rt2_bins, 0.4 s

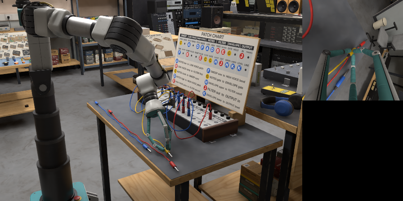R 418 -489 33, 1 -68 -73, -86 -38 34, 9, tips 0 -11 199, 6 3 198, -11 9 199. Base. Camera -19 -1448 607, 34 88 -34, 93 -37 -2

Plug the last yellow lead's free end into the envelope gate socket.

0 142 153 183 171 126 121 255 128 128 128 128 128 128 128 128 128 128 128 128
